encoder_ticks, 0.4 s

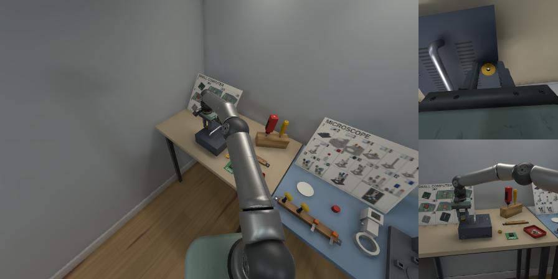R joints 1 72 29 36 -28 76 -114, 760 97 90, 0 1 -100, 77 64 0, 35. Torso joints 588. Head -5 46. Camera 13 144 740, 69 -6 -72, -8 -100 0
2056,2866,2375,2454,1734,2918,749,35,588,1995,2570

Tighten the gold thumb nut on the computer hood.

2066,2878,2427,2443,1681,2934,286,0,588,1995,2570
